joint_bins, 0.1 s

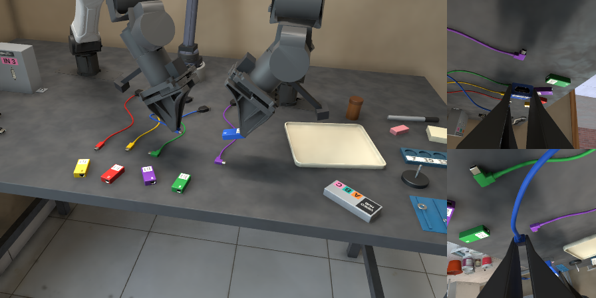R joints 46 42 60 51 71 -26, 393 104 73, 5 53 -84, -98 20 7, 10. L joints -2 10 102 65 55 -86, 390 251 90, 7 -58 -81, 99 10 1, 21. Camera 983 344 445, -81 -18 -56, -25 97 4

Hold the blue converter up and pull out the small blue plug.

130 129 132 116 135 140 0 128 121 138 115 129 144 38
